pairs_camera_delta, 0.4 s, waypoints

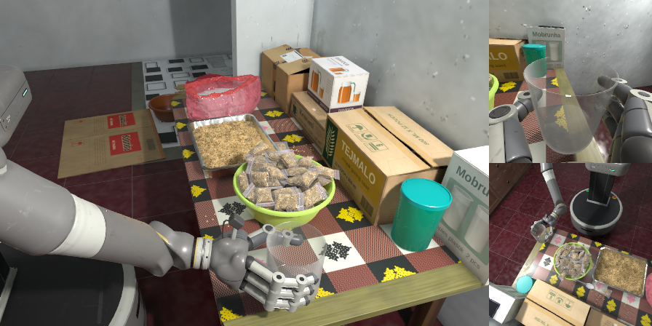R 105 201 702, 99 13 10, 0 56 -83, 100, tips 0 -65 176, 30 57 178, 0 58 178, -30 60 178. Camera 689, 0 -83 -56

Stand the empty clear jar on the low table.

position x=-1 y=+52 z=+36 rotation rx=+0.0 ry=-0.3 rz=+0.4 grip=-14 thumb thumb_x=+0 thumb_y=+23 thumb_z=+0 index index_x=+0 index_y=-13 index_z=+0 middle middle_x=+0 middle_y=-14 middle_z=+0 ring ring_x=+0 ring_y=-14 ring_z=+0
